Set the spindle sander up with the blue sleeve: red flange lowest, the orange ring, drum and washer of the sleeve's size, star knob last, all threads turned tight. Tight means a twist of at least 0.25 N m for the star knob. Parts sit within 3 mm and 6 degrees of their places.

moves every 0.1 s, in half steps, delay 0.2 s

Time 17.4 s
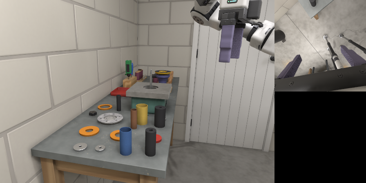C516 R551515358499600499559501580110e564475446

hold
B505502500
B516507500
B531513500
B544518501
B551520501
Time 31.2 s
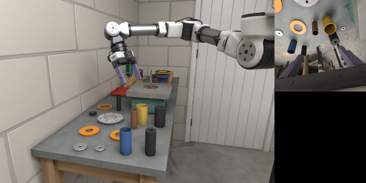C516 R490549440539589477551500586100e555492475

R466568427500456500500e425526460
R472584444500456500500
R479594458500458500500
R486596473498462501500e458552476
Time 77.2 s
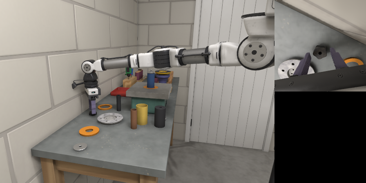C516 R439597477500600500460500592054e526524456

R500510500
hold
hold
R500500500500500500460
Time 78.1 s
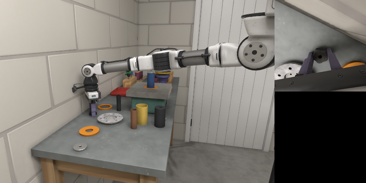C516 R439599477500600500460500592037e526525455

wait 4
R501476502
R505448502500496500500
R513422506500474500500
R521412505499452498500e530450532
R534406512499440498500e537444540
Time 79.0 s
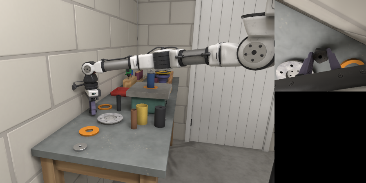C516 R440591477499600500454500589037e529521459

R543410515499438498500
R556418521500436500500
R563424523500436500500
R572434526499436498500e573462545
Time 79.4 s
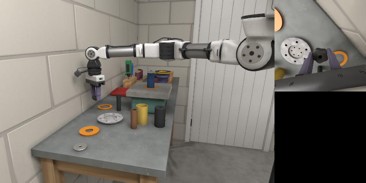C516 R448572480500600501421499561037e538511468

R579442526499436498500
R584450530499436498500
R587458531497438499500
R588460533497438499500e584478530
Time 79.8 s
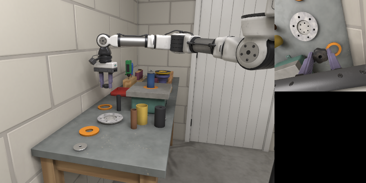C516 R462561485500600501404499526037e554505477

R590462533500436500500
R590462533500436500500
R589462531499436498500
R590464533499438498500e582486512
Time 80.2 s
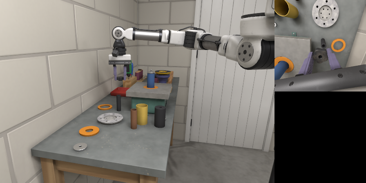C516 R479553492499600501402499482037e572501482

R590464533500438500500e579484509
R590462533498438501500e580486504
R587464531497438499500e572488501
R577468528499444498500
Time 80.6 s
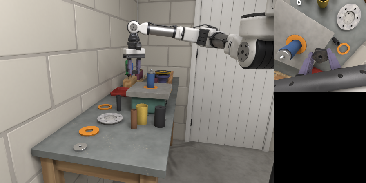C516 R498545498499600501419500442037e589499484

R568474525500454500500
R553488520500472500500
R541502514
R522506507
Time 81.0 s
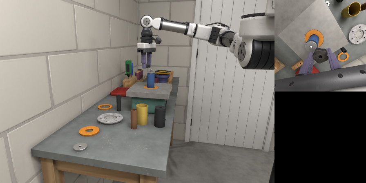C516 R514539505499600501446500416037e601498484

hold
hold
hold
R498506501
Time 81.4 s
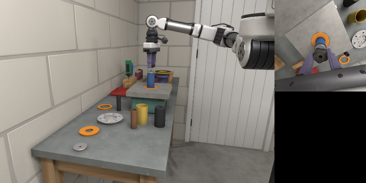C516 R517540505499600501446500416037e603499483

R498512501
R498516501
R500514500
R500512500e504498499
R500512500
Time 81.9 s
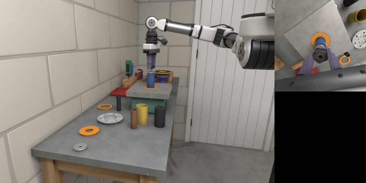C516 R516543506499600500446500416037e603500484

hold
hold
hold
R498500501501546502500
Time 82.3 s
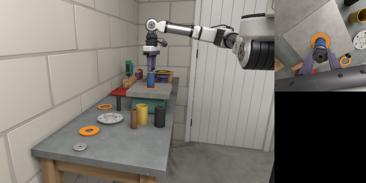C516 R517544505500600500446500416037e604500483

R498500501501594502500e502494499
R498500501501618502500
R498500501500620500500e499484498
R498500501500620500500
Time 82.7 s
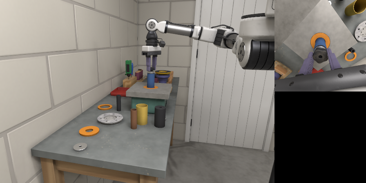C516 R517544505499600501412500453037e604499483

R498500501501620502500e503482497
R501500502501620502500
R501500502500620500500e503486497
R501500502500620500500
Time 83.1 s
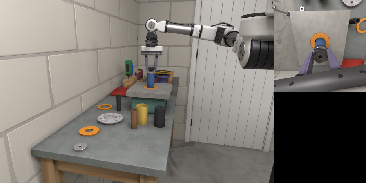C516 R516544505499600501403499524037e604496483

R500500500501620502500e503484497
R500500500501620502500
R500500500501620502500e501478496
R500498500500620500500
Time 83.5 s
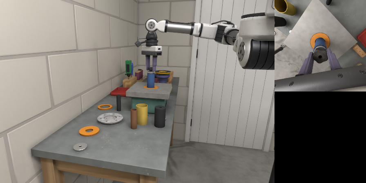C516 R516544505499600501452499588037e604494482

R502498499500620500500e502480495
R502498499501620502500e502480495
R502498499500620500500
R502498499500620500500e500476494
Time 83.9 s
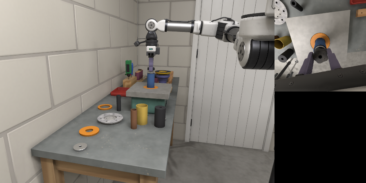C516 R516544506499600501543500590037e604490481

R502498499500620500500
R499498498500618500500e499472492
R499498498498618501500
R499498498498620501500
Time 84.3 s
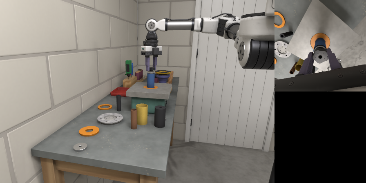C516 R516544506499600501596500529037e604486480

R499498498500620500500e504500499
R499498498501620502500
R499498498501620502500
R499498498501620502500e498500501
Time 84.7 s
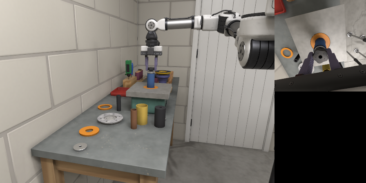C516 R517544506500600501591501458037e604484480

R497498499501612502500
R497498499501572502500
R497498499501530502500
hold
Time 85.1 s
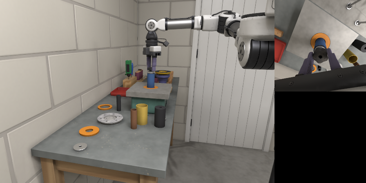C516 R517545506500600501533501406037e604483480

hold
R497498499501500502512
hold
hold
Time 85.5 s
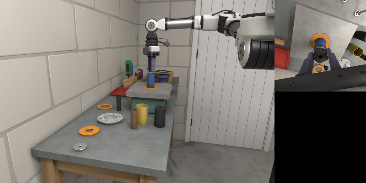C516 R517545506500600501528501404037e604483480

hold
hold
R501500502
R501500502500492500500
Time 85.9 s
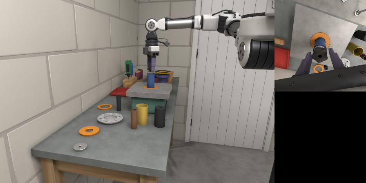C516 R516544505499600501527501404049e604483480

R500500500500454500500
R500500500500410500500e502520506
R500500500500386500500
R501500502500382500500e500522506
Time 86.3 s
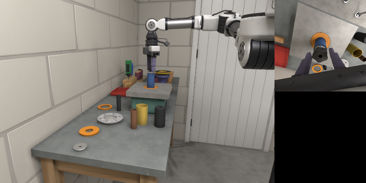C516 R516544505499600501546501411049e604486480

R500500500500382500500
R500500500502382499500e498516505
R500500500502382499500
R500500500501382497500e499518504
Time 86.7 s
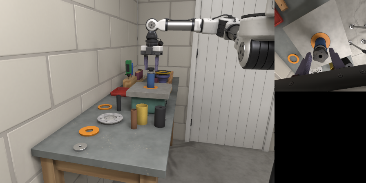C516 R516544506499600500596501474049e605490481

R500502500499382498500e499518504
R500500500499380498500
R500500500500380500500e499514503
R500500500500382500500
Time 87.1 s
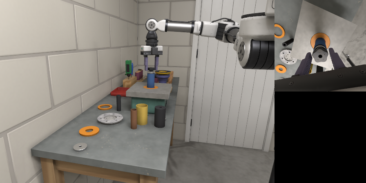C516 R516544506499600501579500562049e604494482

R500500500500382500500e501512502
R500500500500382500500
R500500500502382499500e499512503
R500502500500382500500
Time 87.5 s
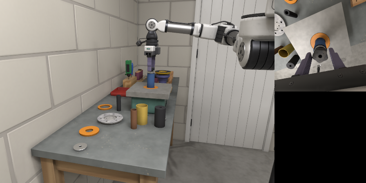C516 R516544506499600500508500600049e604497483

R500500500500382500500e496506501
R500500500500382500500
R500500500502382499500e496506501
R500500500502382499500
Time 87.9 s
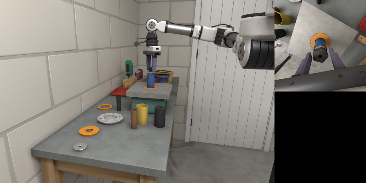C516 R516544506499600500440499580049e604499483

R500500500500380500500e501510502
R499500498500380500500
R500500500500382500500e496504501
R500502500500382500500
